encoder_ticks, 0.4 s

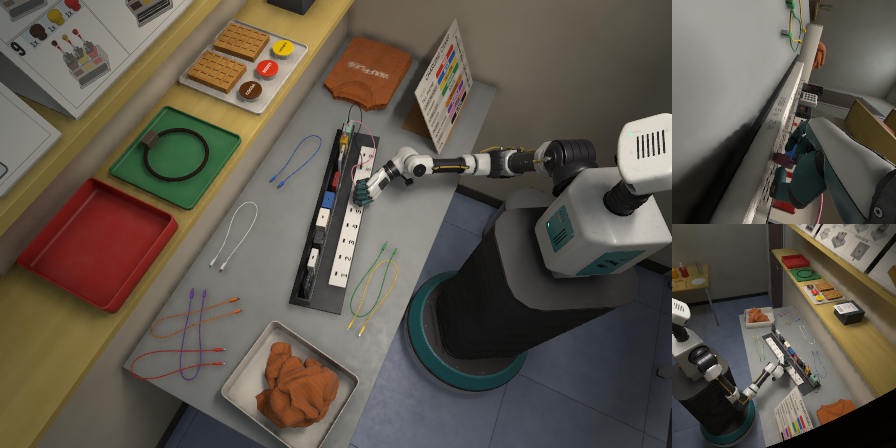R joints 3 33 102 65 -37 -103, 554 -335 58, 85 -21 -48, 26 96 5, 14, tips 18 26 106, 17 68 108, 6 43 74, -10 41 65, -22 39 58. Torso joints 366. Base. Camera 687 436 1352, -5 -45 -89, -100 6 2
2079,2420,3205,2786,1625,877,14,18,26,106,17,68,108,6,43,74,-10,41,65,-22,39,58,366,0,0,2048

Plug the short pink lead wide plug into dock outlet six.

2135,2410,3220,2685,1475,1021,15,18,26,106,18,67,107,6,43,74,-10,40,66,-21,39,59,366,0,0,2048
